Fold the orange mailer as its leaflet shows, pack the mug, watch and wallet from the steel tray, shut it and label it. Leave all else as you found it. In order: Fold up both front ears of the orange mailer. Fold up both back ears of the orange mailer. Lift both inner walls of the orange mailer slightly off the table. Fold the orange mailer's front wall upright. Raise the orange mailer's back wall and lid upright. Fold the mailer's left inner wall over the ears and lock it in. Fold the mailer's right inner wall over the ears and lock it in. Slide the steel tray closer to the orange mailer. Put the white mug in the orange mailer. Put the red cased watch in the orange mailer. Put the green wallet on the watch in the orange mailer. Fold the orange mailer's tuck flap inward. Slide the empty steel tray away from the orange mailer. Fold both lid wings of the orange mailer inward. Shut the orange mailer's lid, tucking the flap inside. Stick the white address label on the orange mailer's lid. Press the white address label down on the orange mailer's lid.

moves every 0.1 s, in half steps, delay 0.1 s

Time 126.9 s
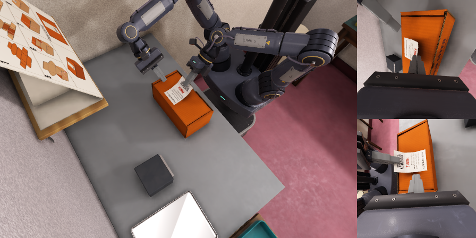C564 R496680380558574467425534444000e512624459 L516682381451579463563562547000e612611370

R560528425500500500500 L504522501
R540532452 L502508501
R514532486e501506481 L502494501500500500512
R501520503
R501506503500500500500
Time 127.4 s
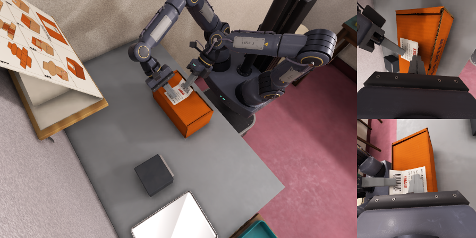C564 R505688370559574467425534443000e513626452 L517684381451579463563562547000e612611370

R501504503
hold
hold
L503498502
L515496510
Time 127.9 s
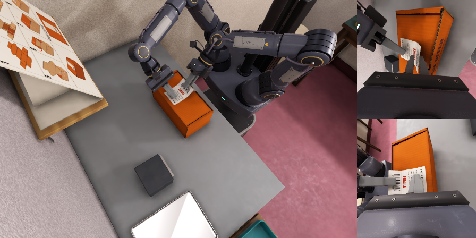C564 R505688370559574467425534443000e513626452 L517685381451579463563561547012e612611370

L527494521
L535494526
R501502503 L538490523
R504490505 L541472504
R510480509 L548454482
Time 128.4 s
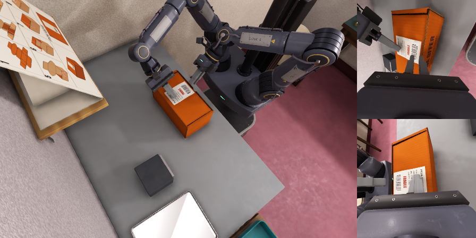C564 R505687370559574467425534444000e513626452 L526681385451579463563562547012e620611370

R529482522 L554456452
R544494535 L557466430500500500540
R534510528 L556474420500498500540
R517520514 L555476419500498500540
R506518506 L554476416500500500540
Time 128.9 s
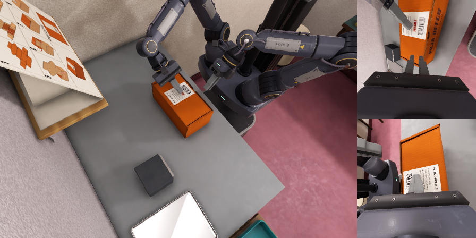C564 R512688375559574467425534444000e517622459 L540672367451579463563561548026e644614372

R502504504 L556476420500500500540
R504490505 L555476422498500499540
R510480509 L549476427498500499538
R529484522 L532484456
R543496534 L512494486
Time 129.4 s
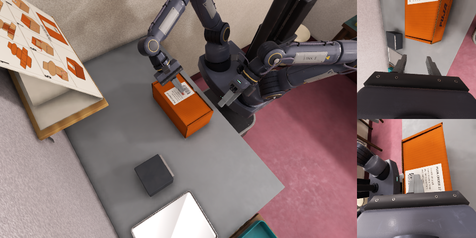C564 R515686377559574467425534444000e519620461 L553667348451579464563561547053e659620377

R536510529
R517520514
R506516506
R502506504
hold
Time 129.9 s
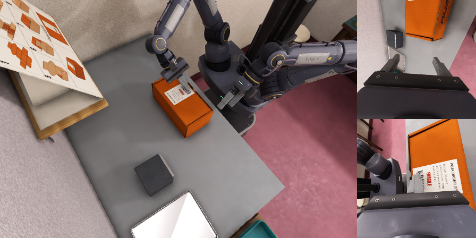C564 R519688381559574467425534443000e521618465 L553667348451579463563561547090e659620377

hold
R494462508
R482424517500500500540
R456422533500500500540 L503498502
R432444548500500500540
R417460555500500500540
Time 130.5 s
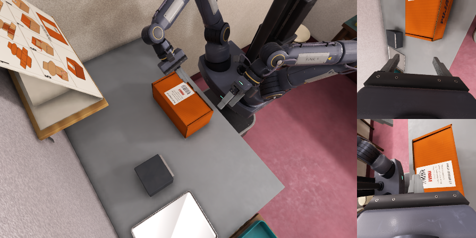C564 R513675386558574467425534444000e521617470 L553667348451579463563561547090e659620377

R418466558500500500540
R418470558500500500540
R425472553500500500540
R453482534500500500540
R485492512500498500538
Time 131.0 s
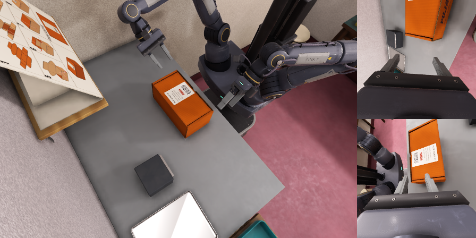C564 R491667400558574466424534444059e516620471 L553667348451579463563561547090e659620377

hold
R502500501
hold
hold
hold
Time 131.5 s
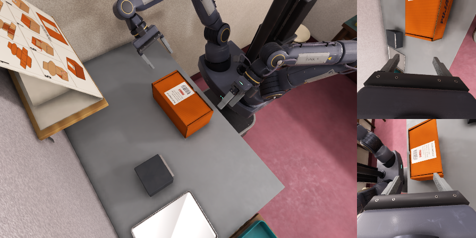C564 R491667401559574467425534443090e516620471 L553667348451579463563561547090e659620377

hold
hold
hold
hold
hold
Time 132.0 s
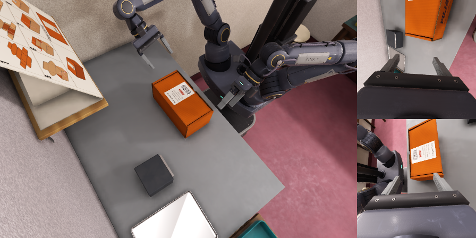C564 R491667401559574467425534443090e516620471 L553667348451579463563561547090e659620377

done
